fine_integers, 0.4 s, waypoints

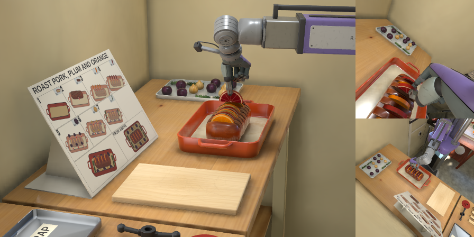R 573 159 130, -1 2 -100, 21 -98 -2, 0, tips 16 42 122, 16 61 122, 7 33 74, -8 29 66, -17 30 58. Base. Camera -222 1684 648, 51 -79 -33, -84 -54 -2
57268,15886,13042,-31032,-3366,73,0,1557,4229,12156,1630,6061,12199,705,3295,7377,-779,2886,6573,-1701,3043,5817,0,0,0

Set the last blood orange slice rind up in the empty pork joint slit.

57212,15879,10309,-31026,-3338,79,0,1626,5102,11798,1700,5529,12090,738,3226,7301,-800,2894,6387,-1639,3051,5907,-25,-3,1
